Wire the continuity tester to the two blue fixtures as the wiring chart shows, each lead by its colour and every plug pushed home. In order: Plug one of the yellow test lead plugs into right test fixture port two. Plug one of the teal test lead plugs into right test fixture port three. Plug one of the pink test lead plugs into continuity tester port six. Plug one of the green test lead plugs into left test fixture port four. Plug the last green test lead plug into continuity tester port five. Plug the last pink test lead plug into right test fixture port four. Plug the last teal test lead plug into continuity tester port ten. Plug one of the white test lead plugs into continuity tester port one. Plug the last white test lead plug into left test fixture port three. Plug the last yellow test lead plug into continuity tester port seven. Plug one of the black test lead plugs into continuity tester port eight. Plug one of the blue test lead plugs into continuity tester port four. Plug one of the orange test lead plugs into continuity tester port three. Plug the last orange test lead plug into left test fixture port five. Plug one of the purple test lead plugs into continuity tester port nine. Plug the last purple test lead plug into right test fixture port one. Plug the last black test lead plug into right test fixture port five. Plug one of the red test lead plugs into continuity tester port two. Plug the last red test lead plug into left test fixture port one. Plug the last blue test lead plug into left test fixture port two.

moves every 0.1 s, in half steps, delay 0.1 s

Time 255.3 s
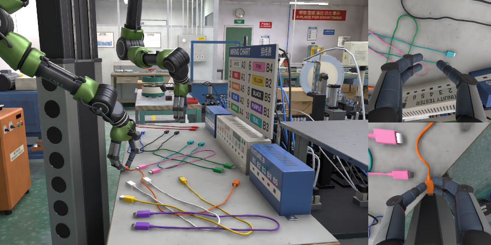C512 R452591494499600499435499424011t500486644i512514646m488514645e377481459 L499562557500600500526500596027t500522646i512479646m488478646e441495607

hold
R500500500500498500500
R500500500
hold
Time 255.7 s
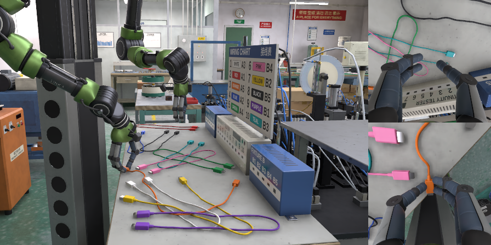C512 R453591495500600499436499424011t500486644i512514646m488514645e378482458 L498562557500600500526500596027t500522646i512479646m488478646e441495607

hold
R498500499t500521490i500480491m500481491
R497500497t500509497i500491497m500492497
Rt500499500i500501500m500501500
R498500499498502501500t500498500i500502500m500502500
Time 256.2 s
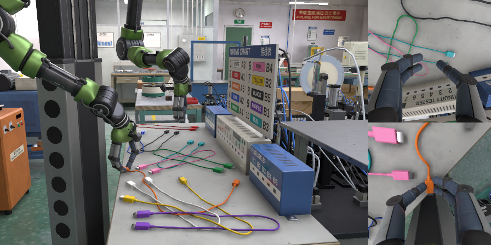C512 R452591495500600499436499423011t500486645i512514646m488514646e378482459 L498562557500600500526500596027t500522646i512479646m488478646e441495607

R499496498t500497500i500503500m500503500
R500488500t500496500i500503500m500503500
R500476500500500500500t500494500i500505500m500504500
R500466500m500504500
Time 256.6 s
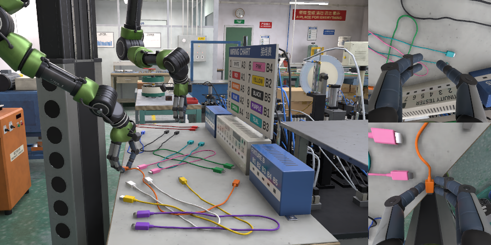C512 R452591494500600499435499424018t500482645i512518646m488517646e377482458 L498562557500600500526500596027t500522646i512479646m488478646e441495607

R500458500
R500454500500498500500m500502501
R502454501501492502500t500499501i500501501
R509454502502482501500
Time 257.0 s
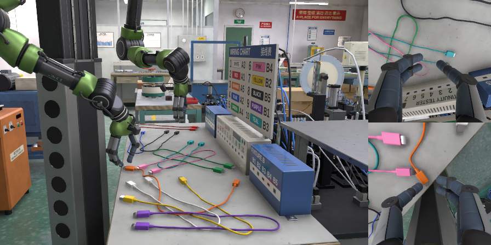C512 R452585494500600499436499424027t500478645i512521646m488521646e374480458 L498562557500600500526500596027t500522646i512479646m488478646e441495607

R514460498498462501500
R517468495493440496500
R519474495488420495500
R521478492486408496500
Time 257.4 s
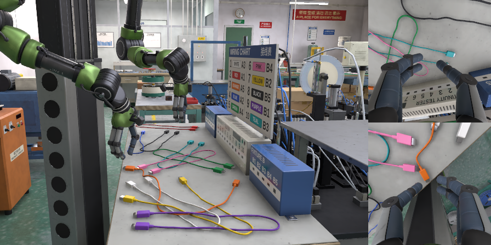C512 R454578494500600497450498414028t500477646i512522647m488522647e371479468 L498562557500600500526500596027t500522646i512479646m488478646e441495607

R524480489486400496500
R525482487486398496500
R529482484488398495500
R531484483488398495500
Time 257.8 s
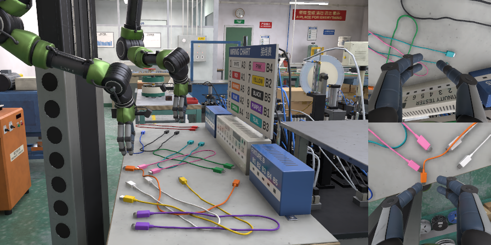C512 R457575492507599491500491400028t500477646i512522647m488522647e375483473 L498562557500600500526500596027t500522646i512479646m488478646e441495607

R536484482488398493500
R538486481488398493500
R542488480488398493500
R544488479488396495500
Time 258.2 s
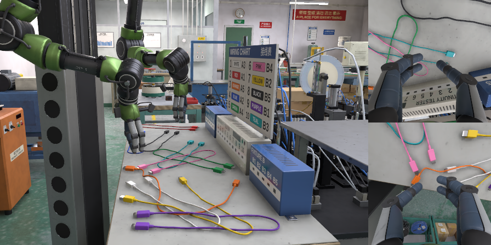C512 R463573489516598491552483417028t500477646i512522647m488522647e382487475 L498562557500600500526500596027t500522646i512479646m488478646e441495607

R544490479488396495500
R544490479486398496500
R544488479486398494500
R544486479484398494500
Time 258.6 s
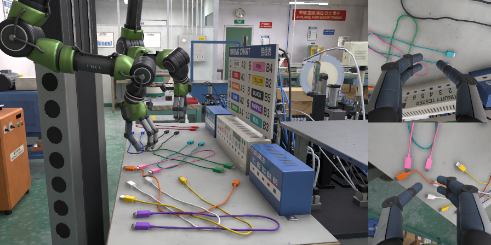C512 R470571486524597496588476459028t500477646i512522647m488522647e389491474 L498562557500600500526500596027t500522646i512479646m488478646e441495607

R543482476484398496500
R545480475483398498500
R544476473482398503500
R544476473479398506500
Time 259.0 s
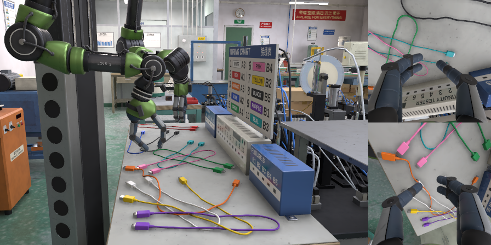C512 R478568482528596503595472515028t500477646i512522647m488522647e395493474 L498562557500600500526500596027t500522646i512479646m488478646e441495607

R543476476478400510500
R544480479479400514500
R543484484479402520500
R540486489480406524500
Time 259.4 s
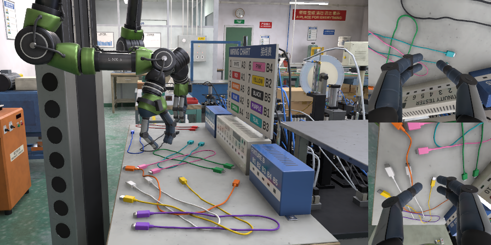C512 R485565478521598506573480566028t500477646i512522647m488522647e402496473 L498562557500600500526500596027t500522646i512479646m488478646e441495607

R535488490482420526500
R526490489484436525500
R516492491490458517500
R507496494494478510500
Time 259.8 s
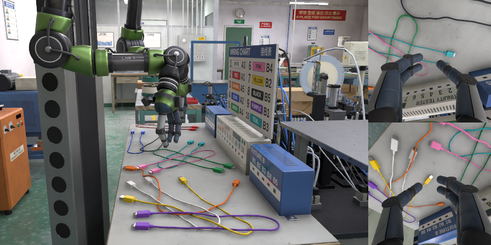C512 R490563476505600503536496593028t500477646i512522647m488522647e410498473 L499562557500600500526500596027t500522646i512479646m488478646e441495607

hold
hold
hold
R500498500
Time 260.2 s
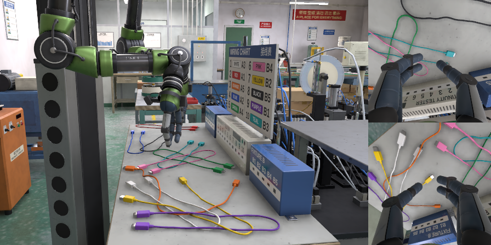C512 R491563475500600501527499596028t500477646i512522647m488522647e412498474 L499562557500600500526500596027t500522646i512479646m488478646e441495607

B500499501
B502493509
B505483523
B508471539
